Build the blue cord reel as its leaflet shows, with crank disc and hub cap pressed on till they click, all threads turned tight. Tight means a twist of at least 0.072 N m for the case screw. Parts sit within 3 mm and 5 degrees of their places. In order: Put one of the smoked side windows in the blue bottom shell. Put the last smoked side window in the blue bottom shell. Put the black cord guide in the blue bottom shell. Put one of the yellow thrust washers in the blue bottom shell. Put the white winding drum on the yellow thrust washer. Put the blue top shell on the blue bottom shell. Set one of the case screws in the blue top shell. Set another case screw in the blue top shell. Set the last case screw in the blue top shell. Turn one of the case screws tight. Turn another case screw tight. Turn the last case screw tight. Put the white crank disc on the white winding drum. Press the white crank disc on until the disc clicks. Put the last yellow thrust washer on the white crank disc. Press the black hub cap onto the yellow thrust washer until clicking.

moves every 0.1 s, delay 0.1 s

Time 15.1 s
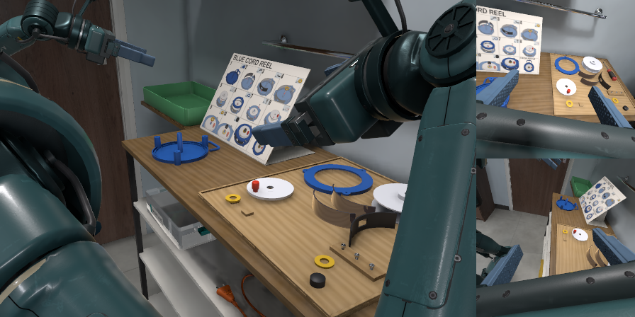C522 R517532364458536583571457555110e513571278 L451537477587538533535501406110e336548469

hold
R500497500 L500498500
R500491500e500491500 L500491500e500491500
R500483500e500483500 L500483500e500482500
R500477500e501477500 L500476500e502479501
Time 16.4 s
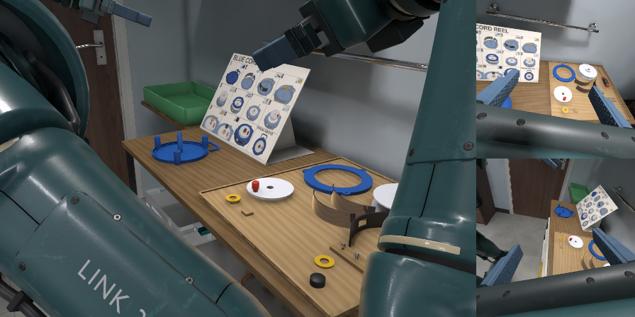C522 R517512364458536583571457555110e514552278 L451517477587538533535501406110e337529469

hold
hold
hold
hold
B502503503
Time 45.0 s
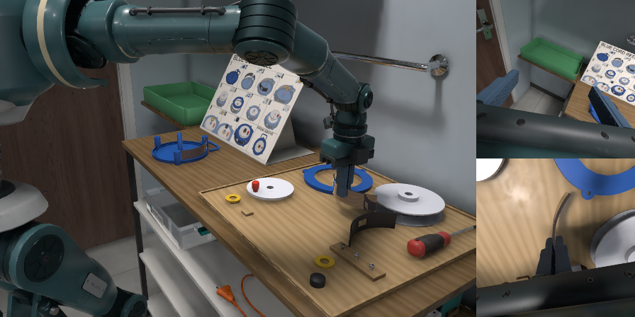C522 R558603450500600500587500549002e510516404 L353517565558538572578501437110e258527499

R500492500
hold
R500500500
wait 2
R496494505500504500500e499501496
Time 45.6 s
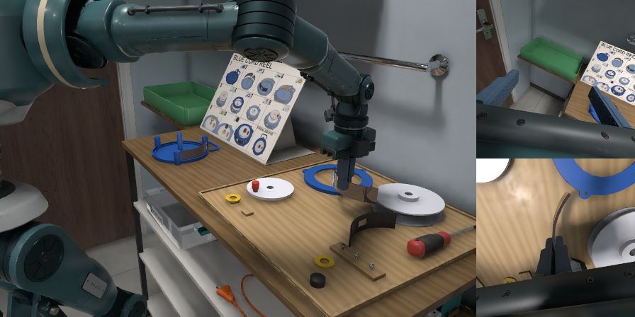C522 R558601450500600500587500549002e510515403 L353517565558538572578501437110e258527499

R491488511500509500500 Le501502501
R482484521500514499500
R474484529500518500500
R469487537501520500500
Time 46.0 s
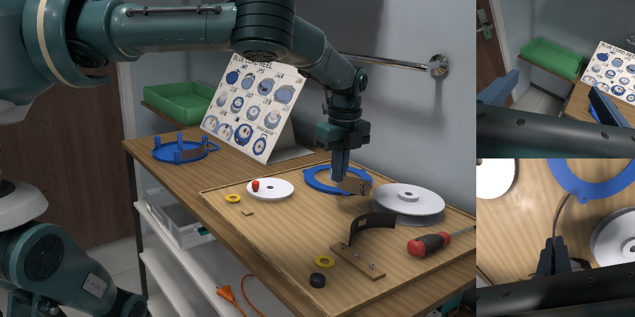C522 R554597454500600500592500538002e509515402 L353517565558538572578501437110e258528499

R466493541501519500500
R463497542500519500500
R462498543500520501500
R463499542501521501500
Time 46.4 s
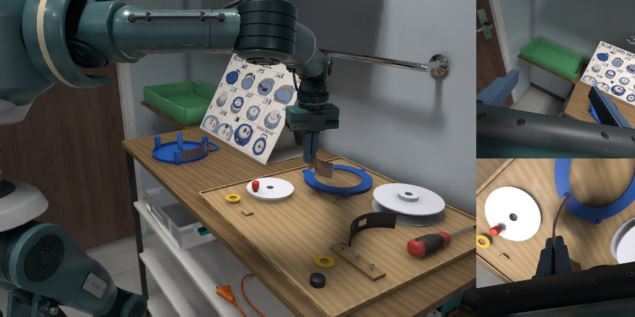C522 R539594470501600499599499511002e511517406 L353517565558538572578501437110e258528499

R463500542501521500500
R464500542500521500500
R463499543500521501500
R462500542500521501500
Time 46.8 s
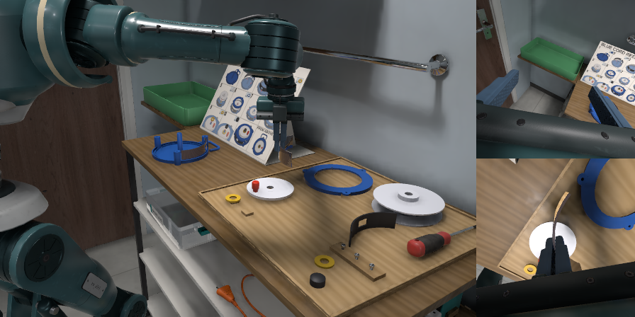C522 R524593488501600499598499481002e513525416 L353517565558538572578501437110e258528499

R462500542501521500500
R463499542501521500500
R463499541500521500500
R463499541500521500500
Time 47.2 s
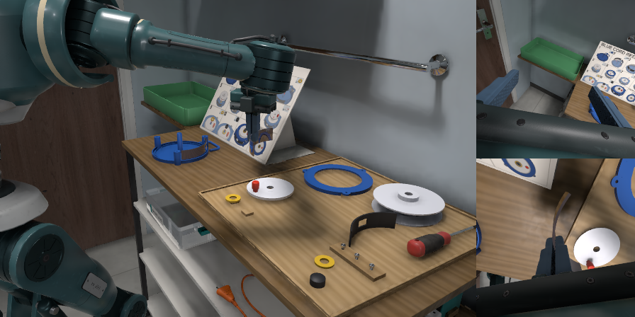C522 R508594505500600499588499452002e513535432 L353517565558538572578501437110e258528499

R462500542500521500500e489513547
R463500542500520500500
R464499542500521500500
R463499541500521501500
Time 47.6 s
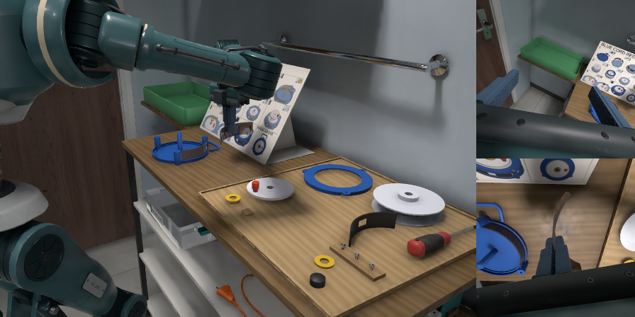C522 R492594523500600498570498428002e508541452 L353517565558538572578501437110e258528499

R463499541501520501500
R463500541501520500500
R463500541501521500500
R463499541500521500500
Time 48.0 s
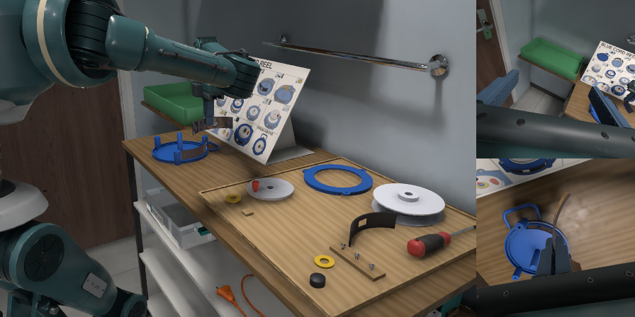C522 R477594540499600498545499411002e498545471 L353517565558538572578501437110e258528499

R464499541500520500500
R466500539501519500500
R469503535501518500500
R477511525501513500500
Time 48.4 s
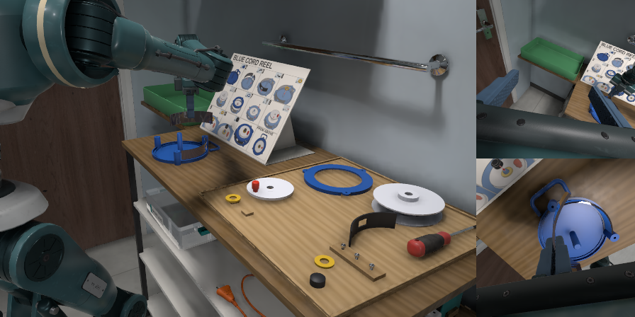C522 R460594559499600498513498401002e478544491 L353517565558538572578501437110e258528499

R487519515501507500500
R495523507500503500500
R499520502500501500500
R500512500
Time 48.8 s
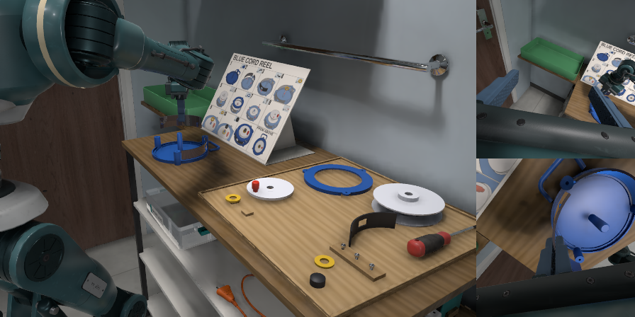C522 R455600565499600498503498400002e472545494 L353517565558538572578501437110e258528499

hold
hold
R500500500
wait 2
R500506500
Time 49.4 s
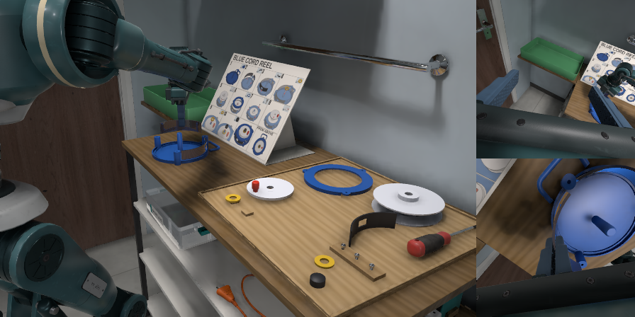C522 R455604565499600498503498400002e472546494 L353517565558538572578501437110e258528499

R499513500
R499519500
R500519500
R500516500
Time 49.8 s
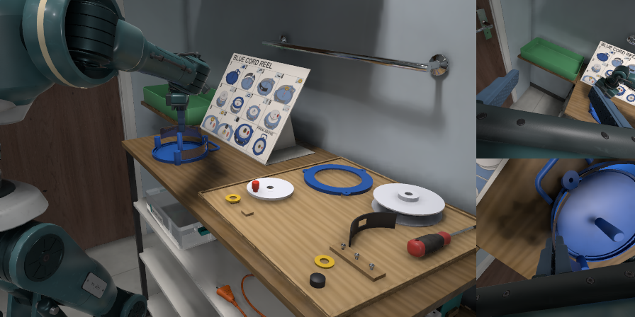C522 R454610565498600498503498400002e470549494 L353517565558538572578501437110e258528499

R500512500
R500509500
R500507500
R500504500
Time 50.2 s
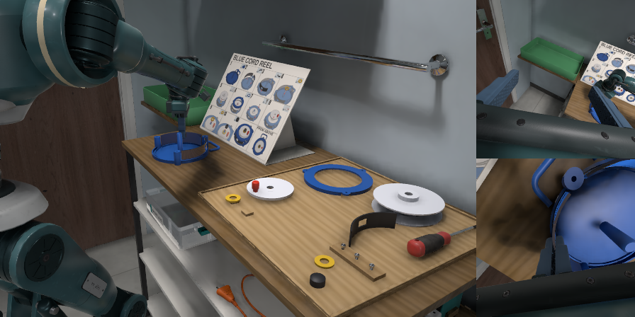C522 R455615565499600498503498400002e468550494 L353517565558538572578501437110e258528499

hold
hold
R500501500500500500514
hold
